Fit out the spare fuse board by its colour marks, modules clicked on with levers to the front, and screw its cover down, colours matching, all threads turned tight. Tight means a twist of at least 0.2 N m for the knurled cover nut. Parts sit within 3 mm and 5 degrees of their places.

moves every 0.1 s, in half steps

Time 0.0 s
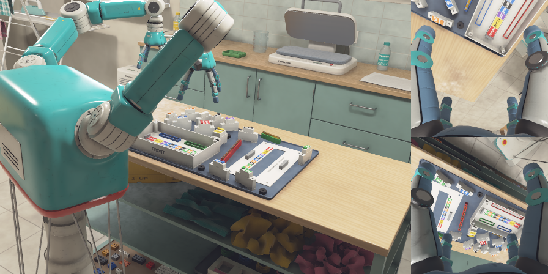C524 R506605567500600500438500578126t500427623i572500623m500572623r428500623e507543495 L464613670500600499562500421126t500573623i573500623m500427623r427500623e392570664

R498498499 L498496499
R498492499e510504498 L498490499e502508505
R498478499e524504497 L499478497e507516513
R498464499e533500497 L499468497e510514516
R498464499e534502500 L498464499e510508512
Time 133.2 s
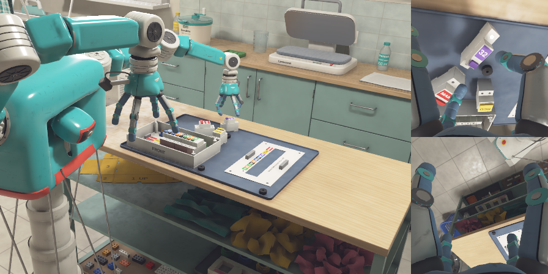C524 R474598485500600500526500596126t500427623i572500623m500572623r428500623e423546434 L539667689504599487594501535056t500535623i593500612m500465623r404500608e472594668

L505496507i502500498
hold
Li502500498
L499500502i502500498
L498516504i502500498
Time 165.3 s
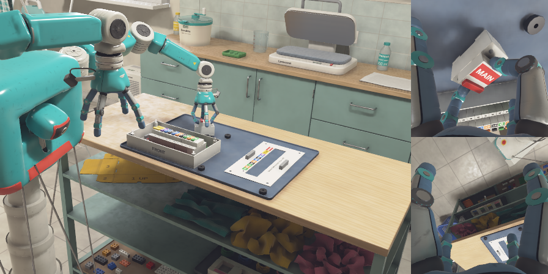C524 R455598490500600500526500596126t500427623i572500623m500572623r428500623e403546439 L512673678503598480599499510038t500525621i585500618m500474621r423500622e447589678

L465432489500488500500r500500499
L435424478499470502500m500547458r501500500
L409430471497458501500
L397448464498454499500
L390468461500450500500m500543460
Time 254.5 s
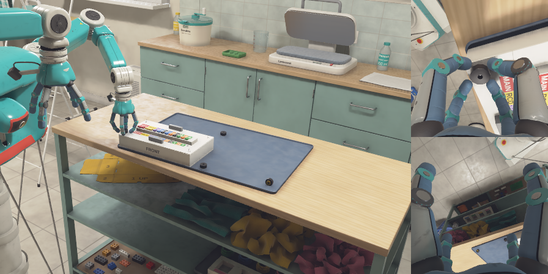C524 R422598499500600500527500596126t500427623i572500623m500572623r428500623e371546448 L435672645500600501492499600029t500521623i521500623m500478623r479500623e398581695

L499498502500430500500t500498500i498500500m500502500r502500500
L499498502500474500500t500496501i497500501m500503501r504500501
Lt500498501i504500502m500496502r497500501
Lt500497501
Lt500490494i485500492m500515492r516500492
Lt500485491i476500487m500524487r524500487
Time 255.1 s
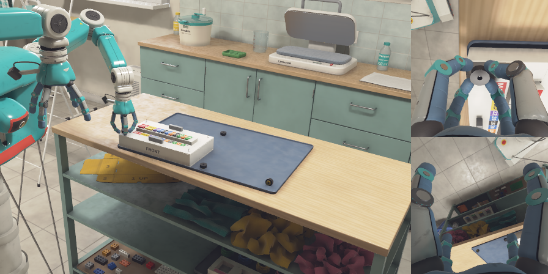C524 R422598499500600500527500596126t500427623i572500623m500572623r428500623e371546448 L435672646499600501472499596022t500517623i518500622m500482622r482500622e397581695

L499498497498508499500t500482488i472500483m500527483r528500483
L499496497500548500500t500482488m500526483r527500482
L498496499500594500500t500480487i473500481m500528481r529500480
L498496499500616500500t500478485i470500478m500531478r532500477
L498496499500618500500t500475483i467500474m500534474r535500473
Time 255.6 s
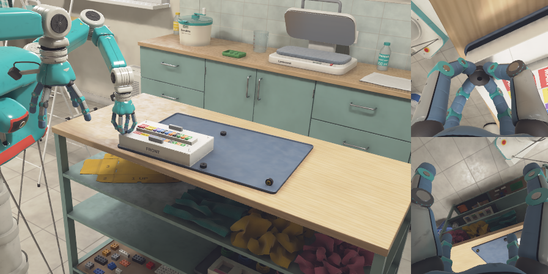C524 R422598499500600500527500596126t500427623i572500623m500572623r428500623e371546448 L435672646500600501529500596018t500515622i515500621m500484621r484500621e397582695

L498496499500618500500t500478485i470500478m500531478r532500477
L498496499500618500500t500476483i467500474m500533474r534500473
L498496499500618500500t500475482i466500473m500534473r535500472
L498496499500620500500
L498496499500620500500e502494496
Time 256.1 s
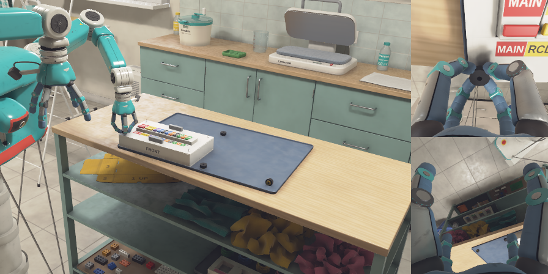C524 R422598499500600500527500596126t500427623i572500623m500572623r428500623e371546448 L435672646500600500599500516017t500515621i515500621m500485621r484500621e397582696

L498496499500618500500
L498496499500618500500
L498496499500618500500
L498496499500618500500t500478485i469501477m500532477r532501476
L498496499500618500500t500483490i475501484m500526484r526501483
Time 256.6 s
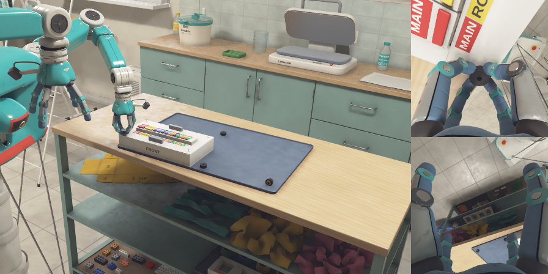C524 R422598499500600500527500596126t500427623i572500623m500572623r428500623e371546448 L435672646501600500557500418017t500515621i515500621m500484621r485500621e397581695

L498496499500618500500t500482489i473501482m500527482r528501481
L498496499500620500500t500479486i470501478m500531478r531501477
L498496499500620500500t500480487i471501479m500530479r530501478
L498496499500618500500t500483490i475501484m500526483r527501483
L498496499500618500500i475501484r527501482
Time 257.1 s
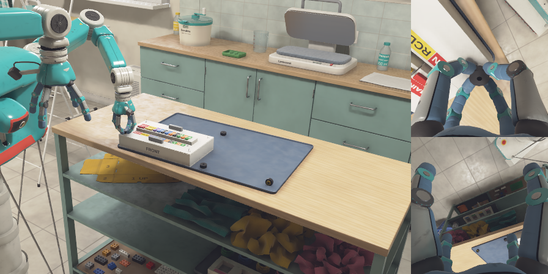C524 R422598499500600500527500596126t500427623i572500623m500572623r428500623e371546448 L435672646500600500451500413018t500515621i515500621m500484621r484500621e397582696

L498496499500620500500t500482489i473501482m500528481r528501480
L498496499500618500500i473501482r529501480e504494497
L498496499500618500500i473502482r529501480
L498496499500620500500t500480487i472502480m500529479r530501478
L498496499500618500500t500484491i476501485m500524485r526501484
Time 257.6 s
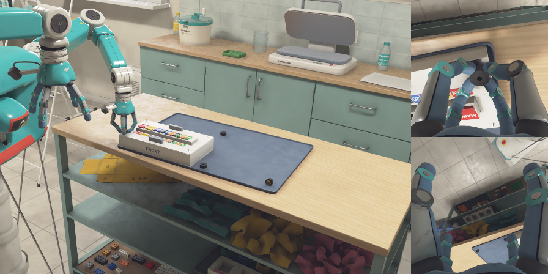C524 R422598499500600500527500596126t500427623i572500623m500572623r428500623e371546448 L435673646500600500400500506018t500515622i515500621m500484621r484500621e397581695

L498496499502618501500t500494497i491500496m500509496r510501496
L498496499502610501500t500501500i501500500m500499500r499500500
L498498499500570500500t500502500i502500500m500498500r498500500
L500498500500518500500t500503500i503500500m500497500r497500500
L500498500500456500500t500504500i504500500m500496500r497500500
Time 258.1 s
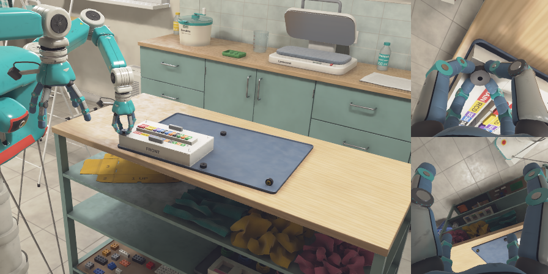C524 R422598499500600500527500596126t500427623i572500623m500572623r428500623e371546448 L435672645500600500430500572023t500519622i518500622m500482622r481500622e398581695

L500498500500406500500t500506500i506500501m500494501r494500500
L499498502500386500500t500505501i506500501m500494501
L497498501500382500500t500504501i505500501r496500501
L497496501500380500500
L499496502500382500500r498500501
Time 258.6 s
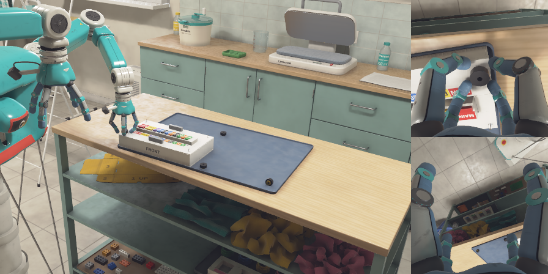C524 R422598499500600500527500596126t500427623i572500623m500572623r428500623e371546448 L435672645499600500402499479036t500525623i524500623m500476623r475500623e397582695

L500498500501382498500m500499500r499500500
L498498499501382498500e501494498
L498498499498382499500
L500496500498382499500
L496498503500380500500
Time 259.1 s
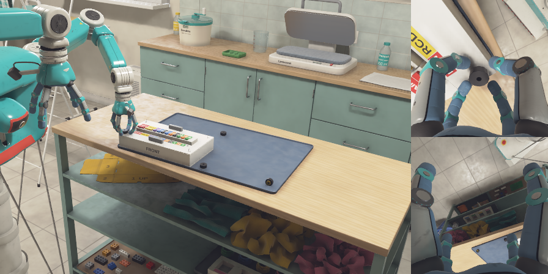C524 R422598499500600500527500596126t500427623i572500623m500572623r428500623e371546448 L435672645500600499476499403037t500525623i525500623m500475623r474500623e397581695

L499498502500382500500
L500498500500382500500
L500498500500380500500
L498498499500382500500
L498498499500382500500
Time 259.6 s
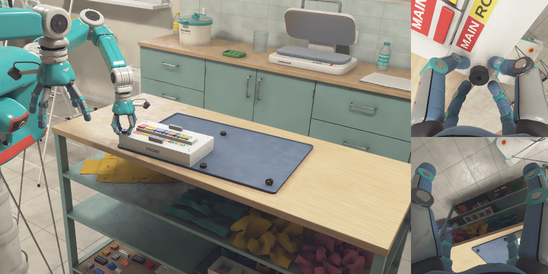C524 R422598499500600500527500596126t500427623i572500623m500572623r428500623e371546448 L435672645500600499577499437037t500525623i525500623m500475623r474500623e397582696

L498498499500382500500
L499498502500380500500
L499496502500382500500e501496498
L498496499500382500500
L498496499501380498500
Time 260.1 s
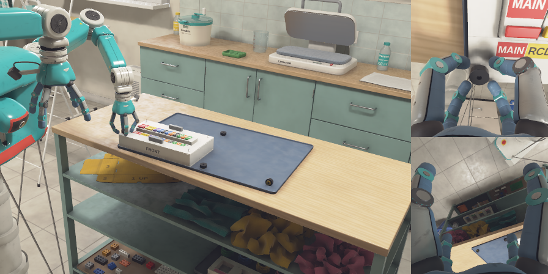C524 R422598499500600500527500596126t500427623i572500623m500572623r428500623e371546448 L435672645500600500591500542037t500525623i525500623m500475623r474500623e397581695

L497500501502380501500
L500498500500382500500
L500498500500382500500t500496500i497500500m500503500r504500500
L499498502500382500500t500495500i491500500m500510500r510500500
L500498500500390500500t500495500i493500500r505500500
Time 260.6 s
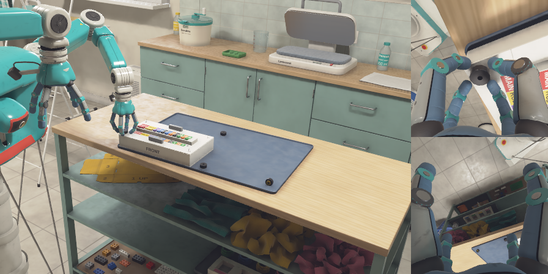C524 R422598499500600500527500596126t500427623i572500623m500572623r428500623e371546448 L435673645500600501502500600032t500522623i523500623m500477623r477500623e398582695

L500496500500430500500t500495500i496500500m500505500r505500500
L497498501500472500500t500495500i496500500m500503500r504500500
Lt500493496i490500495m500510495r511500495
Lt500486492i478500488m500522487r522500487
Lt500482489i474500483m500527482r527500482
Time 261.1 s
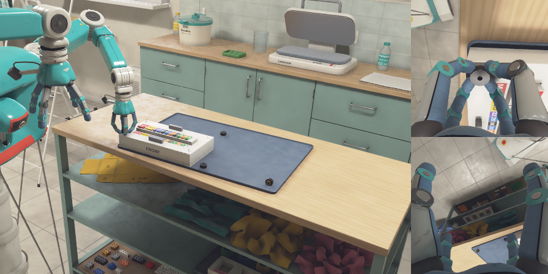C524 R422598499500600500527500596126t500427623i572500623m500572623r428500623e371546448 L435673645499600500470499595020t500517622i516500622m500484622r483500623e397582695

L498496499
Lt500482489i473500482m500528481r528500481
Lt500481488i472500481m500529480r529500480
L500494500500526500500t500480488i471500480m500530479r530500479
L500494500500570500500t500480487i471500479m500530478r531500478
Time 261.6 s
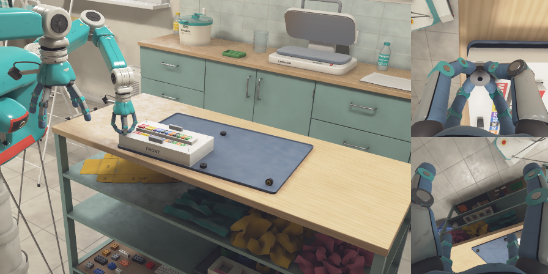C524 R422598499500600500527500596126t500427623i572500623m500572623r428500623e371546448 L435673645499600500478499597018t500516622i516500622m500485622r484500622e398582695

L498494499500598500500t500479487i470500479m500531478e501492498
L498494499500608500500i469500478m500531477r531500477
L500494500498610499500t500479486i469500477m500532476r532500476
L500494500498610499500t500478485i468500476m500532475
L500494500500610500500t500477484i467500474m500534473r534500473
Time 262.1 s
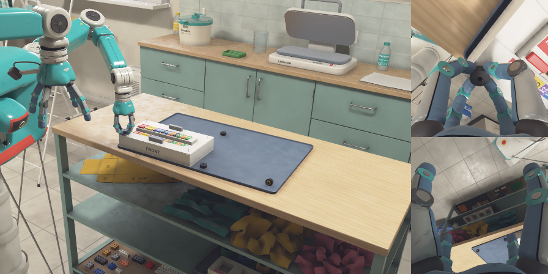C524 R422598499500600500527500596126t500427623i572500623m500572623r428500623e371546448 L435673646500600500569500572018t500516621i516500622m500485622r484500622e398582695

L498494499500612500500t500476484i466500473m500535472r535500472
L498494499500610500500i466499472m500535471
L498494499501610498500t500476483i465499471m500536470r535499471
L498494499500612500500
L499494497500612500500
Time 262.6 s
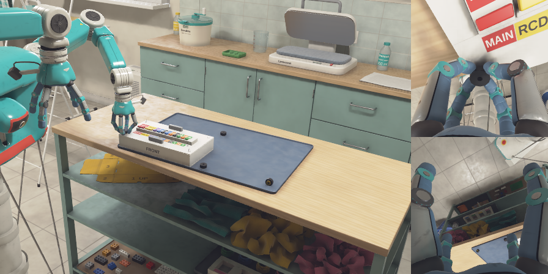C524 R422598499500600500527500596126t500427623i572500623m500572623r428500623e371546448 L435673646500600500597500476018t500516621i515500621m500485622r484500622e397582695

L498494499500610500500
L498494499500610500500
L498494499500610500500e501494498
L498494499500610500500
L498494499500612500500
